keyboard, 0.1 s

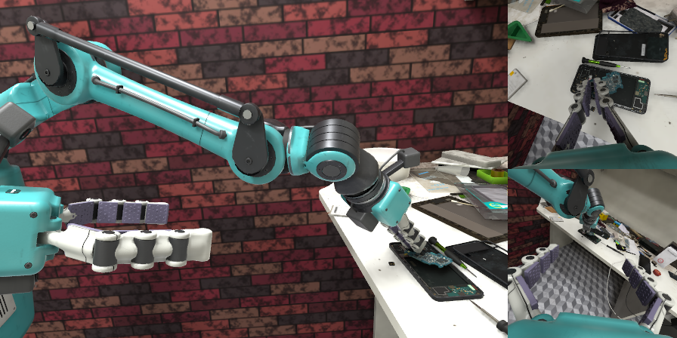R -77 134 278, 84 29 46, 51 -14 -85, 116. L 252 290 489, 60 74 30, 47 -2 -88, 8. Camera 332, -2 28 96, 100 7 0

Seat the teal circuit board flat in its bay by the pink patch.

L> a1 f2 w1 q1 x2
